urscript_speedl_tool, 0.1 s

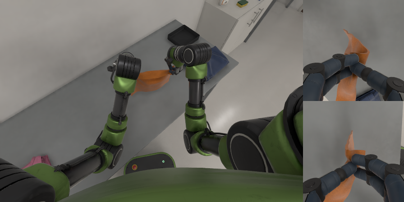R 101 574 466, -4 97 23, 65 20 -74, 0, tips 0 -4 141, 12 6 144, -12 6 144. L -104 572 425, -4 97 23, -24 -23 94, 0, tips 0 3 140, 12 -1 142, -12 -7 145. Base. Camera 883, 0 90 44, 100 0 0

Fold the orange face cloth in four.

speedl(in_tool([-0.002, 0.001, -0.016, 0.00, 0.00, 0.00]), a=5) # right
rq_move(255) # right
set_thumb([0.000, 0.000, 0.000]) # right
set_index([0.000, 0.000, 0.000]) # right
set_middle([0.000, 0.000, 0.000]) # right
speedl(in_tool([0.001, 0.000, -0.016, 0.00, 0.00, 0.00]), a=5) # left
rq_move(255) # left
set_thumb([0.000, 0.000, 0.000]) # left
set_index([0.000, 0.000, 0.000]) # left
set_middle([0.000, 0.000, 0.000]) # left
set_base([0.000, 0.000, 0.00])
